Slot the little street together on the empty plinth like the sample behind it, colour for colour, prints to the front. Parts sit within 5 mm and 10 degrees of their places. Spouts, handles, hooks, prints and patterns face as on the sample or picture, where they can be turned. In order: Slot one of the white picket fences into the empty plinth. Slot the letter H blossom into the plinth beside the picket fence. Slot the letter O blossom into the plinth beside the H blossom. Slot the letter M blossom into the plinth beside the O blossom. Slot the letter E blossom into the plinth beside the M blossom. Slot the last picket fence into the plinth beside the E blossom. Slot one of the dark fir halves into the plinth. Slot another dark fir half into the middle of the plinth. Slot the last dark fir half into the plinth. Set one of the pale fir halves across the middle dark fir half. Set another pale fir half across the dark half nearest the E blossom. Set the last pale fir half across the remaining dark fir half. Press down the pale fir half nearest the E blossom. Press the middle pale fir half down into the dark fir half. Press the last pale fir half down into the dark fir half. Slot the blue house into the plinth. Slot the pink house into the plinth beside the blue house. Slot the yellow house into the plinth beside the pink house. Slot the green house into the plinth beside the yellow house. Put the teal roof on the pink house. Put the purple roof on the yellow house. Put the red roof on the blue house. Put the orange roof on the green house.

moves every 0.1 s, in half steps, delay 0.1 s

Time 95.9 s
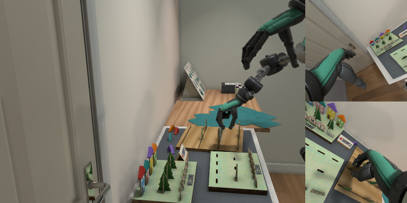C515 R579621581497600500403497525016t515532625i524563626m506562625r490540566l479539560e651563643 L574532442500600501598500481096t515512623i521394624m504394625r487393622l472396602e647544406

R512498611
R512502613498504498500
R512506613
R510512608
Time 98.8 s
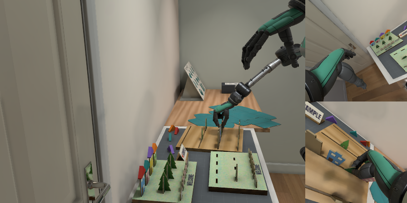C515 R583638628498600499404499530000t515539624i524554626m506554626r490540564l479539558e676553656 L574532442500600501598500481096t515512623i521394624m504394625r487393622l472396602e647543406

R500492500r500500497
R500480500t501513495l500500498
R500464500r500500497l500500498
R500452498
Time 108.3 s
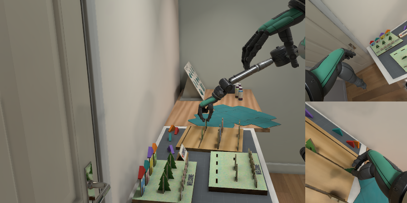C515 R568637654499600499404499529006t515536625i524557626m506557626r490541566l478540559e668554654 L574532442500600501598500481096t515512623i521394624m504394625r487393622l472396602e647543406

Rt500506499m500494499
Rt501505498i499497498m499498498
Rt501511495i499495497m499497497r500500497l501500498
Rt502515494i498494497m499495496
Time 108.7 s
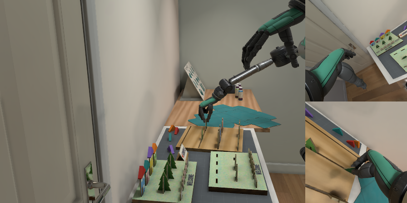C515 R568638654499600499404499529000t515538625i524553627m507554626r490541566l478540559e668554654 L574532442500600501598500481096t515512623i521394624m504394625r487393622l472396602e647543406

Rt502514495l501501497
Rr500500497
R500496500i498493497l500500498
R500486500r500500497l500500498
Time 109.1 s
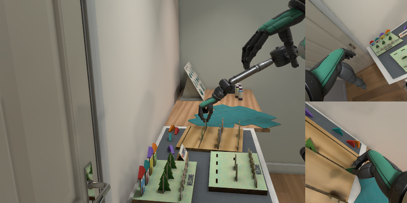C515 R568638654499600499404499529000t515539624i524553626m506554625r490541563l479540556e668554654 L574532442500600501598500481096t515512623i521394624m504394625r487393622l472396602e647543406

R500474500
R500460498r500500497l500501498
R502450490
R503438474500500502500
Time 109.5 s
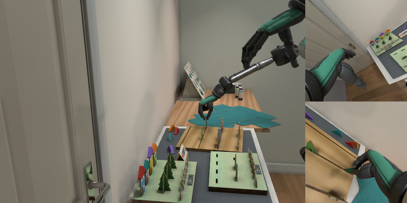C515 R568633654499600500404499529000t515539624i523553625m506554625r490541560l479540554e670552655 L574532442500600501598500481096t515512623i521394624m504394625r487393622l472396602e647543406

R505430454m500495498r500501498l500501498
R508432432500498502500e515474507
R511440415
R513450405500498500500r499501499l500500499
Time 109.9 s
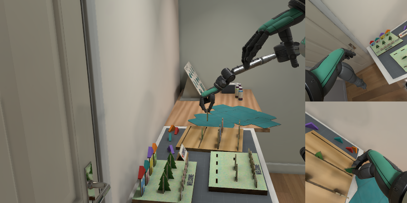C515 R568622648498600500404498529000t515540624i523553625m506554625r490541558l478542552e673548656 L574532442500600501598500481096t515512623i521394624m504394625r487393622l472396602e647543406

R513460398500498500500
R514468395
R514476393500498500500
R514482393500496500500
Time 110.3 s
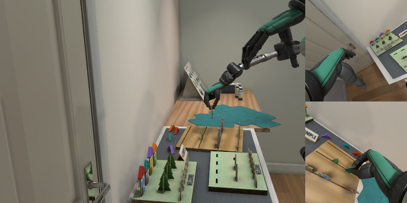C515 R572611626497600500404497527000t515540624i523553625m506554625r490542556l478542551e672547656 L574532442500600501598500481096t515512623i521394624m504394625r487393622l472396602e647543406

R512488390e458512487
R514494391500498500500e450512484
R514498391500498502500
R514504391
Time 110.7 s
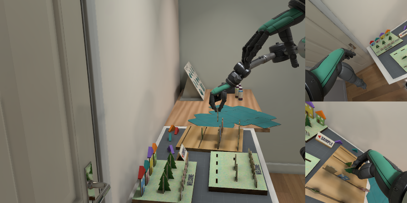C515 R574609607496600500403497526000t515540624i523553625m506554625r490542556l478542551e664549654 L574532442500600501598500481096t515512623i521394624m504394625r487393622l472396602e647543406

R514510391500498500500
R514516391502498500500
R514520393e433534449
R514530395500498502500e436536442
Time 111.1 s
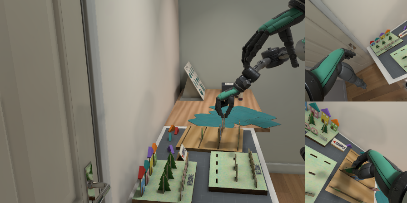C515 R578610582495600500403495525000t515540624i523553625m506554625r490542556l478542551e652556646 L574532442500600501598500481096t515512623i521394624m504394625r487393622l472396602e647543406

R513538398500496502500e443538439
R513550409e454544437
R512558423e465542442
R509560445500498502500e479536455
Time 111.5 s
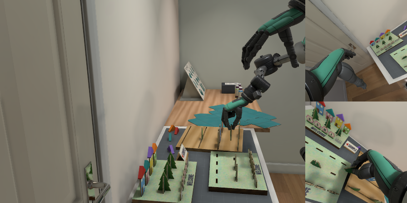C515 R581618561495600501403495523000t515540624i523553625m506554625r490542556l478542551e641564634 L574532442500600501598500481096t515512623i521394624m504394625r487393622l472396602e647543406

R507558465
R503546484
R501532494
R500516500
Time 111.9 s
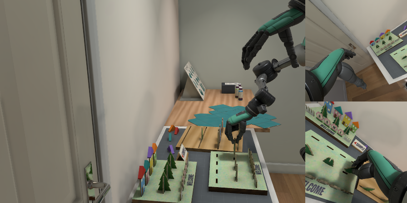C515 R582629553494600500403494522000t515540624i523553625m506554625r490542556l478542551e638570627 L574532442500600501598500481096t515512623i521394624m504394625r487393622l472396602e647543406

hold
hold
R500506500500502500500
R498510500500504498500
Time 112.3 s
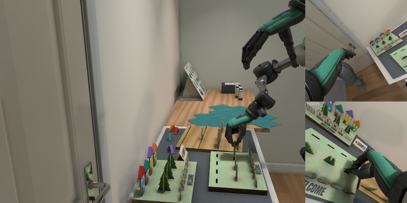C515 R582632552494600500403494522000t515540624i523553625m506554625r490542556l478542551e638571627 L574532442500600501598500481096t515512623i521394624m504394625r487393622l472396602e647543406

R498512500
R498508502500502498500
R500510502t501512496i499493498m500494497r500501499
R500510500
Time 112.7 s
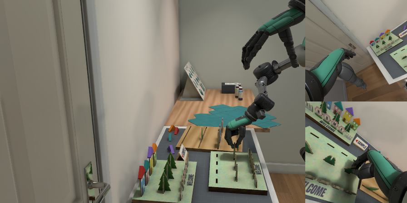C515 R581634553495600501403495524000t515540624i523553625m506554625r490542556l478542551e638572626 L574532442500600501598500481096t515512623i521394624m504394625r487393622l472396602e647543406

R500514500
R500516500
R502518500
R502516502
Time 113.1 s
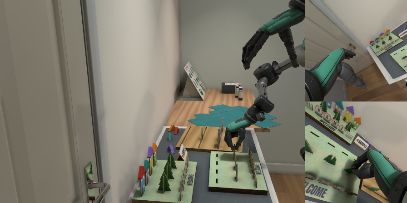C515 R581636552495600501403495524000t514539624i524553626m506554625r490543556l478542551e638573625 L574532442500600501598501481096t515512623i521394624m504394625r487393622l472396602e647543406

R500510502
hold
hold
hold
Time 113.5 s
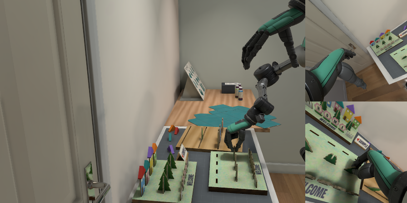C515 R581638553495600501403495524000t514539624i524553626m506554625r490543556l478542551e639574625 L574532442500600501598500481096t515512623i521394624m504394625r487393622l472396602e647543406

R502502500t501506498i499497499m500497499
R502500500t501500500i500499500m500499500
Rt500499500i500501500m500501500
Rt500499500i500502500m500502500
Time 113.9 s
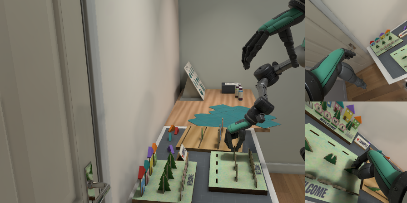C515 R581638553495600501403495524001t515538624i524553626m507554625r490543556l478542551e639574625 L574532442500600501598500481096t515512623i521394624m504394625r487393622l472396602e647543406

Rt500498500i500503500m500503500
Rt500497500i500503500m500503500
Rt500493500i500508500m500506500r500499504l500499503
Rt500495500
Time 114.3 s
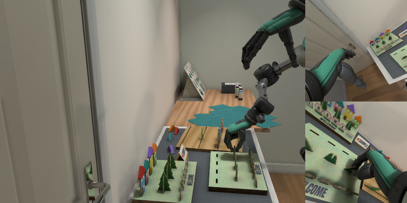C515 R582638553495600501403495524007t514536624i524556626m507558625r490543556l478542551e639574625 L574532442500600501598500481096t515512623i521394624m504394625r487393622l472396602e647543406

Ri500505500r500498507l501498506
R500498500l500499503
R500486500t501500500r500501503l500500503
R500474502r500500502l500500502
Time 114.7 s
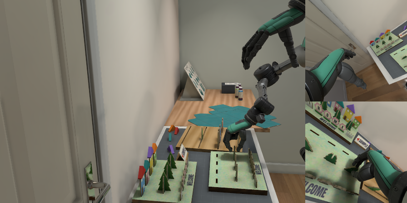C515 R582638553495600501403495524016t514531624i524562626m507562625r490541562l478540556e639574625 L574532442500600501598500481096t515512623i521394624m504394625r487393622l472396602e647543406

R502466511r500500502e499480516
R509466526500502500500r500499503
R518470551498502498500r500500501l501500501
R526476573498502498500r500499501
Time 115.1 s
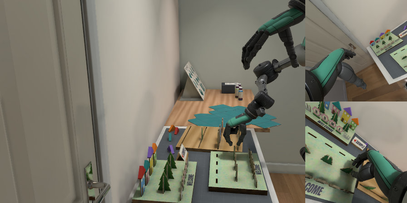C515 R583631556495600501403495525016t515531624i524562626m507562625r490541565l478540558e639571628 L574532442500600501598500481096t515512623i521394624m504394625r487393622l472396602e647543406

R532482594e560464574
R535484605500502498500l500499501e574458577
R537486610500504498500e585454575
R539490608498504498500e591452566
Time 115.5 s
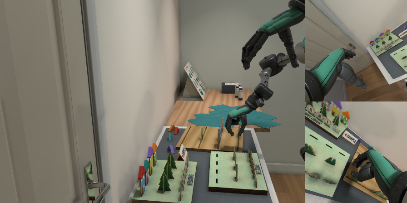C515 R588628572496600500403496526016t515531624i524562626m507562625r490540566l479540559e651564642 L574532442500600501598500481096t515512623i521394624m504394625r487393622l472396602e647543406

R539492608
R537492610500502498500
R537494610500502498500
R537498610498504498500
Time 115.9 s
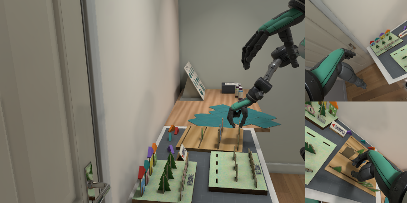C515 R596626597497600500404497528016t515531624i524562626m507562625r490540566l478539559e670554654 L574532442500600501598500481096t515512623i521394624m504394625r487393622l472396602e647544406

R539500610
R537500610500504500500
R537502608
R534506603500502498500
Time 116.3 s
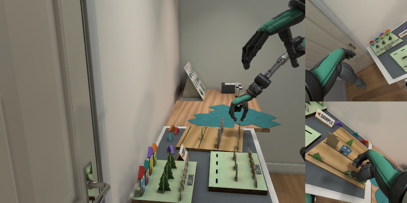C515 R604626620498600499405498530016t515531624i524562626m507562625r490540566l478539559e690543658 L574532442500600501598500481096t515512623i521394624m504394625r487393622l472396602e647543406

R531510588498502498500
R524512570
R517514548500502500500
R510516531
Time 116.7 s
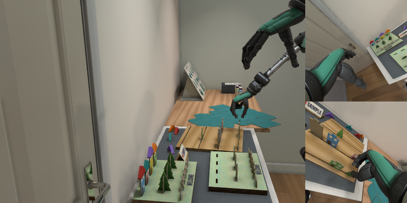C515 R609627635499600499405499531016t515531624i524562626m507562625r490540566l478539559e701536657 L574532442500600501598500481096t515512623i521394624m504394625r487393622l472396602e647543406

hold
R501504504
R500500500
hold
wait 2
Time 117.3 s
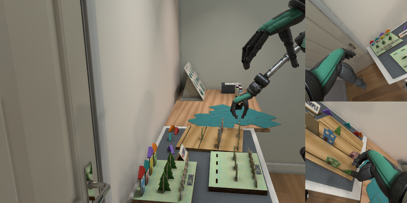C515 R610630639499600499405499531016t515531624i524562626m507562625r490540566l478539559e702536657 L574532442500600501598500481096t515512623i521394624m504394625r487393622l472396602e647543406

R500506500
R500514502
R500526502500500498500
R500534502
R502540500
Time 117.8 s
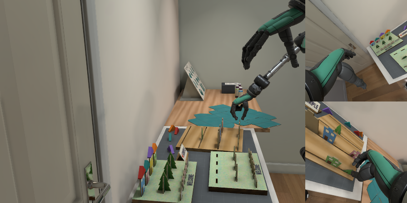C515 R610632639499600499405499531016t515531624i524562626m507562625r490540566l478539559e701537658 L574532442500600501598500481096t515512623i521394624m504394625r487393622l472396602e647543406

R502540500t500503500i500495499m500497500
R500530500t500505500i500493499m500495500
R500520500t500505500m500495500
Rt500505500i500495500m500494500
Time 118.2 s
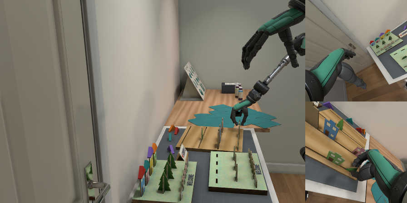C515 R610640639499600499405500531011t515534624i524559625m507560625r490540566l478539559e697540658 L574532442500600501598500481096t515512623i521394624m504394625r487393622l472396602e647543406

Rt500505500i500496500m500494500
Rt500505500i500496500m500494500
Rt500502499i499499500m499499499
Rt501507497i499498499m499498498r500500499l501500499
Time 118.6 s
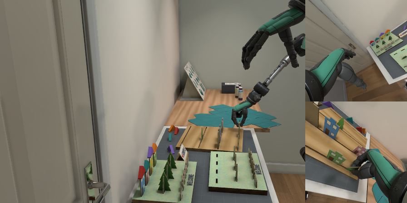C515 R611641639499600499405500531002t515537625i524554626m507554626r490540566l478539559e696541658 L574532442500600501598500481096t515512623i521394624m504394625r487393622l472396602e647543406

Rt501512495i498496498m499496497r500500497l501500497
Rt501513495i499494497m500494497
Rr500500497
R500498498i499494498r500500497l501501497
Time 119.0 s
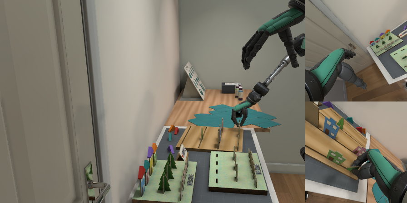C515 R611641639499600499405500531000t515539624i523554625m506554625r490540564l479539557e696541658 L574532442500600501598500481096t515512623i521394624m504394625r487393622l472396602e647543406

R500488498
R500476500t501511496r500500497
R498460500500494500500r500500497l500500498
R498446498500488500500
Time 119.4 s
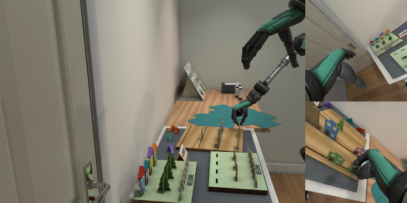C515 R611639639499600499405500531000t515539624i524554625m507554625r490540561l479540554e697540658 L574532442500600501598500481096t515512623i521394624m504394625r487393622l472396602e647543406

R497428493500482500500
R495414487500476500500r500501498l500501498e540472492
R491404476500472500500
R489400465500470500500
